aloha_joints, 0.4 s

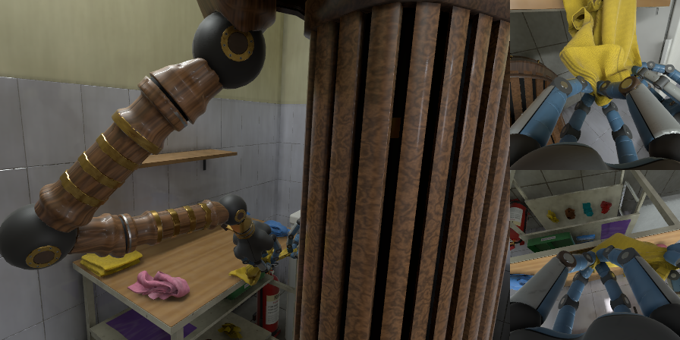R joints 98 57 -146 136 15 -52 -2, 406 -151 121, 42 38 -82, 29 81 52, 2, tips 0 -9 179, 15 0 180, 0 12 179, -15 0 179. L joints 80 49 -146 134 -166 52 55, 358 -8 133, 29 -56 -77, 83 -26 50, 4, tips 0 12 177, 13 0 177, -1 -11 179, -15 1 179. Torso joints 528. Base. Camera -424 445 592, 88 -45 -17, -45 -89 3
[1.404, 0.862, -2.552, 2.347, -2.896, 0.909, 0.961, 0.02, 0.000, 0.012, 0.177, 0.013, 0.000, 0.177, -0.001, -0.011, 0.179, -0.015, 0.001, 0.179, 1.704, 0.990, -2.549, 2.366, 0.265, -0.905, -0.032, 0.01, 0.000, -0.009, 0.179, 0.015, 0.000, 0.180, 0.000, 0.012, 0.179, -0.015, 0.000, 0.179, 0.528, 0.000, 0.000, 0.000]

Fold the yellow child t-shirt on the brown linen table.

[1.408, 0.869, -2.559, 2.357, -2.897, 0.912, 0.962, 0.00, 0.000, -0.008, 0.163, -0.018, 0.000, 0.153, 0.000, 0.025, 0.151, 0.018, 0.000, 0.153, 1.708, 0.998, -2.556, 2.378, 0.269, -0.910, -0.031, 0.00, 0.000, 0.017, 0.161, -0.021, 0.000, 0.153, 0.000, -0.022, 0.153, 0.020, 0.000, 0.154, 0.528, -0.004, 0.009, 0.000]
